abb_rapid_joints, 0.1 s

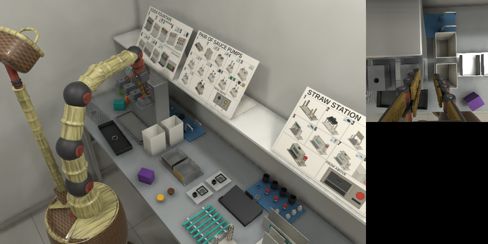R joints -25 4 15 78 -4 72 26, 579 239 359, 18 1 -98, 0 -100 -1, 26. Torso joints 151. Base. Camera -140 -1034 1398, 46 60 -65, 79 -62 -2
MoveAbsJ [-25.1,4.2,15.5,78.5,-3.9,71.8,26.0], vmax, fine, tool0;
g_MoveTo 26.5;
Set_torso [150.7];
Set_base [0.0,0.0,0.0];

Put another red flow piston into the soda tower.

MoveAbsJ [-19.4,0.6,17.2,82.8,-3.7,67.0,20.6], vmax, fine, tool0;
